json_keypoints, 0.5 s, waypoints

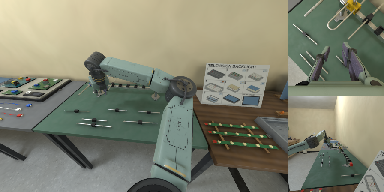R 659 405 147, 29 37 -88, 79 -61 0, 38. Base. Camera 240 21 500, 77 19 -61, 24 -97 0
{"arm": {"points": [624.2, 360.7, 253.1, 635.8, 423.0, 147.2, 682.2, 387.7, 147.5]}, "base": [0.0, 0.0, 0.000]}

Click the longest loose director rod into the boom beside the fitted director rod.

{"arm": {"points": [544.4, 333.1, 227.0, 520.1, 390.5, 120.4, 578.2, 385.5, 120.4]}, "base": [0.1, 0.1, 0.000]}
